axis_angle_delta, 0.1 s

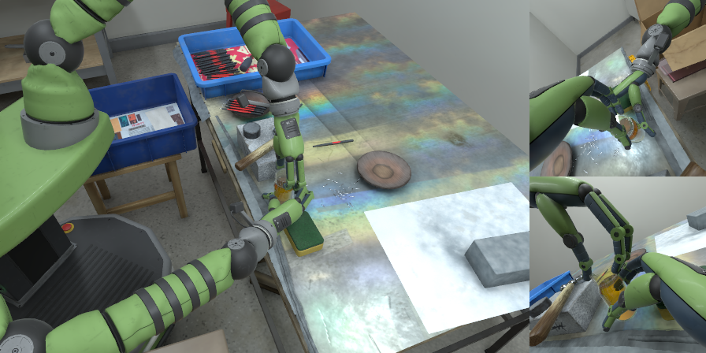R 608 279 733, -41 80 -44, 81 54 23, 59, tips 15 3 145, 23 77 144, 6 77 144. L 616 278 805, -7 7 -100, -74 67 9, 44, tips 15 -11 146, 24 -70 144, 6 -70 144. Camera 837 -318 1462, -28 63 -72, 91 42 0

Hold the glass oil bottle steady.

right position: 0.0 0.0 0.0; rotation: 0.53 0.38 0.76 0.2; gripper: 4.3; thumb: 0.0 0.3 0.1; index: 0.1 -0.2 -0.1; middle: 0.0 -0.1 0.0
left position: 0.0 0.2 -0.1; rotation: -0.02 -0.01 -1.00 21.5; gripper: 2.9; thumb: -0.1 -0.4 0.0; index: 0.0 0.1 0.0; middle: 0.0 0.1 0.0
